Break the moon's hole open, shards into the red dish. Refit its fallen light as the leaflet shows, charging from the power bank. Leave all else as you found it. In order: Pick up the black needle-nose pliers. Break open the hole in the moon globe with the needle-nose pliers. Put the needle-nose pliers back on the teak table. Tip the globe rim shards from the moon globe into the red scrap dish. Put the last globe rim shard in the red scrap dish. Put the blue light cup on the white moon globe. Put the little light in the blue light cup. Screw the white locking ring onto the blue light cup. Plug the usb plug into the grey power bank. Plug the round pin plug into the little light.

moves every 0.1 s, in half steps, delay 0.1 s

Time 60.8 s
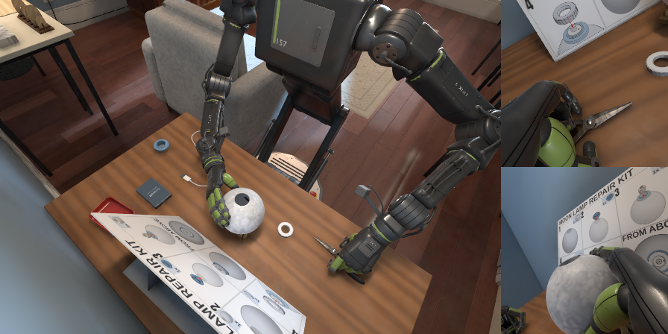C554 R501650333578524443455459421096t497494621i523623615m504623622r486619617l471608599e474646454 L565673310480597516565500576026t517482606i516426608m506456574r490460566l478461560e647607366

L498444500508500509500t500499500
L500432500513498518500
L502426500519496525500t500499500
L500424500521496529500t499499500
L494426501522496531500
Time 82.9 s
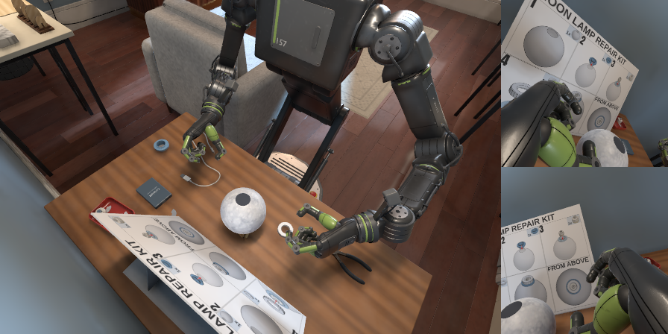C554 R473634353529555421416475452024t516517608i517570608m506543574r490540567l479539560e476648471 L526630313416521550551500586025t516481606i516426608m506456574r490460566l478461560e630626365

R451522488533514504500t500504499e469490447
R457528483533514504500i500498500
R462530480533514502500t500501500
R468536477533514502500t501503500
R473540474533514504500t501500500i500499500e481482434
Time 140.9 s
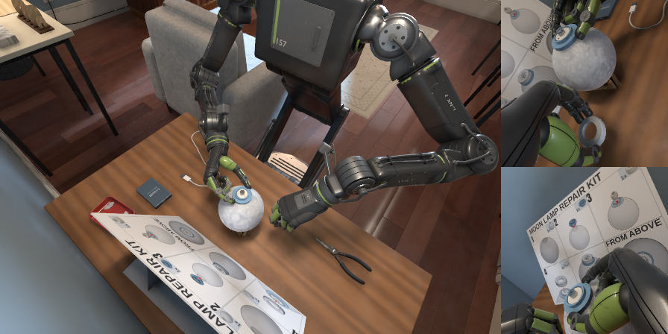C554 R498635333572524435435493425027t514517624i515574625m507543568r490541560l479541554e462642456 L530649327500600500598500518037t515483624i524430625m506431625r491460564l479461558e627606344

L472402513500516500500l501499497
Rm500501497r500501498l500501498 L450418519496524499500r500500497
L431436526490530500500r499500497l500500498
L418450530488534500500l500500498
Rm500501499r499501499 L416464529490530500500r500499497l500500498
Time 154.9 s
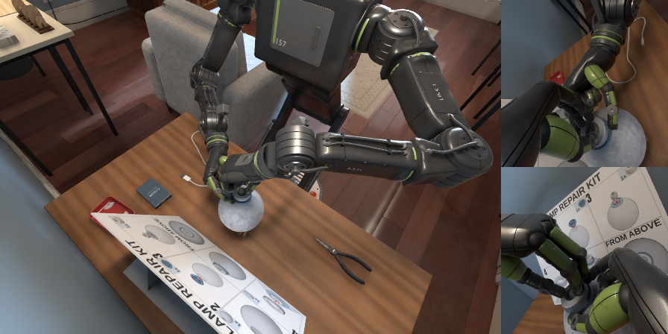C554 R497635333572524435435493425028t514517624i514574625m506545563r490543556l478542551e462642456 L499630334501600492581495442009t517464623i523439624m506439624r490460563l479461557e592586325

L499502504501606494500t498503500i500498500m500498500r500500497
L499502504501606494500t498504501i500498501m500498501r500499498l500499498e405490504
L499502504501608494500t498505501l500499499e400476509
L499502504499608494500i500498501r500499501l500500501
L499502504501596494500m500499500
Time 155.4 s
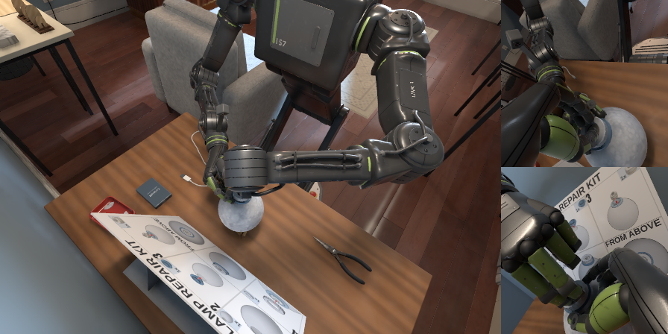C554 R497635333572524435435493425028t514517624i514574625m506545563r490543556l478542551e463641456 L499630334500600492497492400012t517465623i523439625m506437625r490459561l479460555e567583327

L499498504501556496500t498504501r500500502l500501502
L498494502
L502490502r500500502l501500501
L502488502500488502500t499503500i500498500m500499500r500500502l500500502e507490495
L500490502501448504500t500502500l500500502e542498487
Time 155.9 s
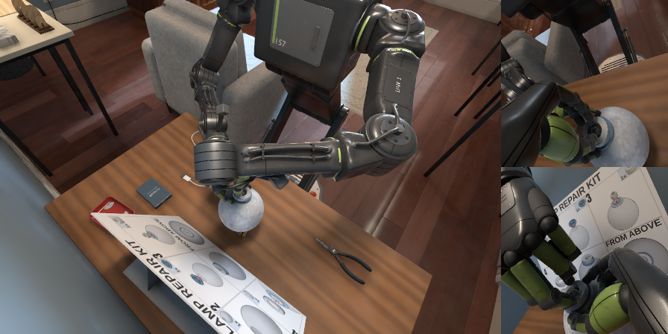C554 R497635333572524435435493425028t514517624i515574625m506545563r490543556l478542551e463642456 L499629334500600492476492403017t515469624i523437625m506436625r490459564l479461558e562581328

L502496502501412506500r500500502
L504498499501398508500l501500501
L502496500499396508500
L500496502501394508500
L500496502502396510500
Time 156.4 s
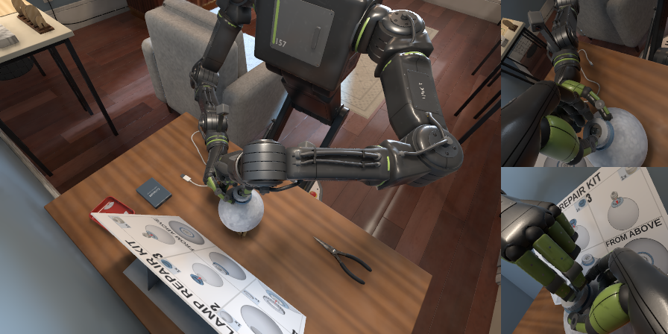C554 R498635333572524435435493425028t514517624i515574625m506545563r490543556l478542551e463642456 L499629334501600492562493422020t515470624i523435625m506436625r490459566l479461559e585585325

L500498502499402508500
L500498502499406508500
L500498502501412508500e541488503
L500498502501414508500
L499498504499414506500
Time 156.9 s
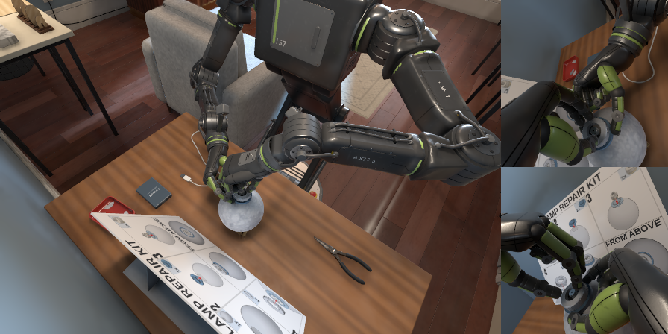C554 R498635333572524435435492425028t514517624i515574625m506545563r490543556l478542551e462641456 L499629334500600492600499495020t515470624i523435625m506436625r490459566l479461559e599583325

L501500504499410506500
L498498502501408506500
L498498502501402508500
L498500502499396506500e417522500
L500500502499394506500
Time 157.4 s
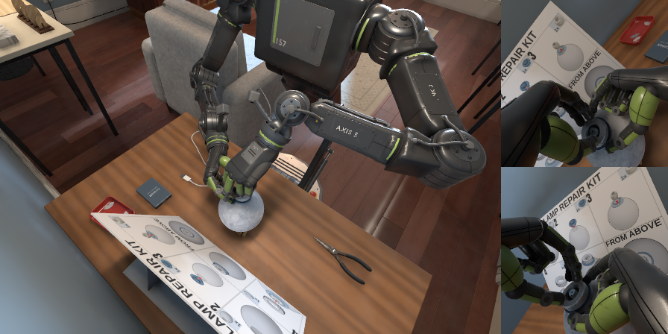C554 R498635333572524435435493425028t514517624i515574625m506545563r490543556l478542551e463642456 L499629334499600493567505574020t515470624i523435625m506436625r490459566l479461559e587588325

L501500504499404504500
L501508504498440502500
L500514502498488498500
L502512500499544494500e541484491
L504508499501586492500m500500501e581482490
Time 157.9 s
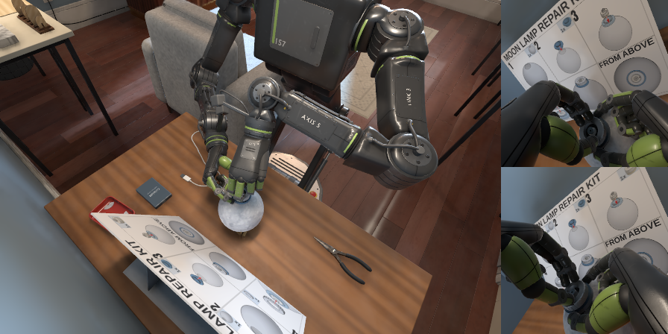C554 R497635333572524435435493425028t514517624i515574625m506545563r490543556l478542551e463642456 L499630334499600492541508591020t515471624i523436625m506436625r490459566l479461559e579590326

L504508499502604489500i501499501
L504508499500606490500
L502508500501604492500t499499501
L502506500501602494500i501498501e546454498
L502506500501594494500t498499501m500498501e521436494
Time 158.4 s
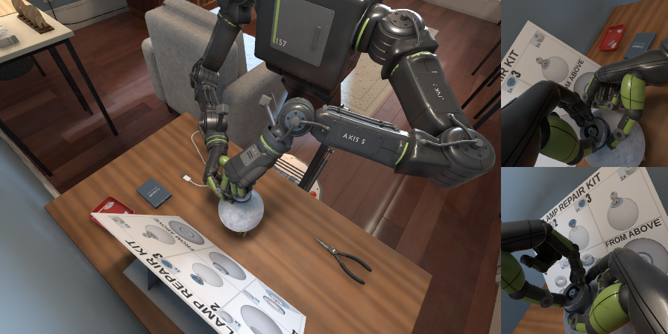C554 R497635333572524435435492425028t514517624i514574625m506545563r490543556l478542551e462642456 L499630334501600492598501519019t516471625i524437625m506437625r490459566l479461559e598583325

L500506498501582496500t498499500
L500506498501578496500m500499500
L500506498501582496500
L500506498499586496500i500499500
L498506500499594496500t497499499
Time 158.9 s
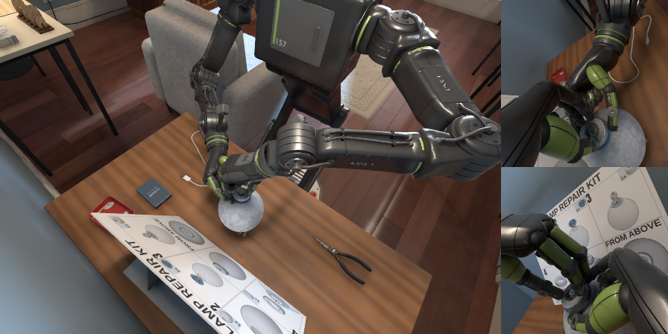C554 R497635333572524435435492425028t514517624i514574625m506545563r490543556l478542551e462642455 L499630334501600492584495447021t516471625i524435626m506435625r490459566l479461559e593579324

L498506502501602494500e421508499
L498504502501606494500t496499499
L496504503501606494500
L499504504501608494500i500500499e395496516
L499504504501606494500
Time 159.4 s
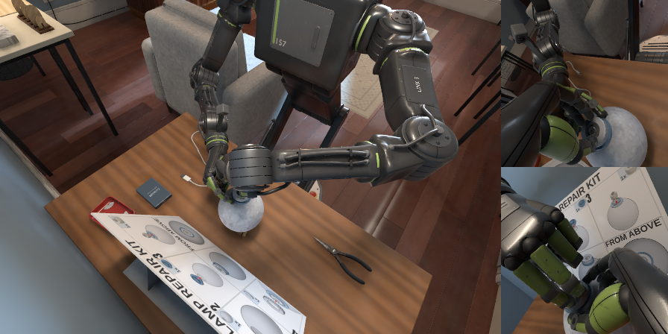C554 R497635333572524435435493425028t514517624i514574625m506545563r490543556l478542551e463642456 L499630334500600492505492400020t515470624i524435626m506435625r490459566l479461559e570579326

L499504504501572496500i499501499
L499504504502530498500
Lt499500501i500501501
hold
Lt500501501
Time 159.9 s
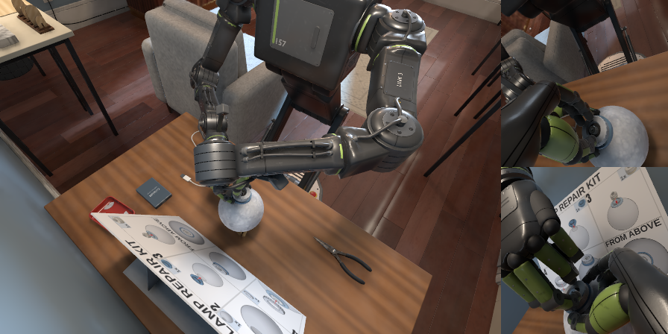C554 R497635333572524435435493425028t514517624i514574625m506545563r490543556l478542551e463642456 L499630333500600492473492404019t513469624i524436626m506435625r490459566l479461559e561578328

L501500504
L501496504
L501492504t500501500
L500490502502498500500t501501500
L500490502501466504500
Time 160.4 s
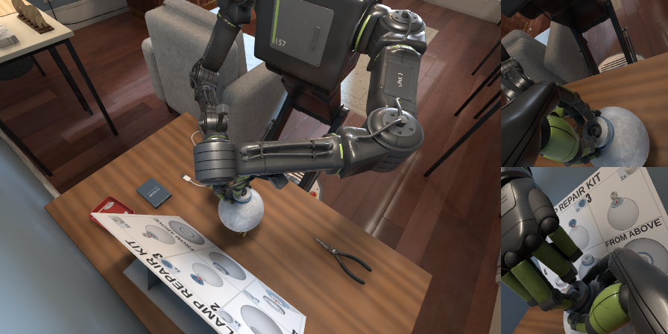C554 R497635333572524435435493425028t514517624i514574625m506545563r490543556l478542551e463642456 L499630334500600492473493404020t514471625i524436626m506435625r490459566l479461559e561578328

L500494502499424506500t501500500e570500482
L504496501501400508500
L504496499501394508500
L502498500501394508500
L500498502502394510500e591492497
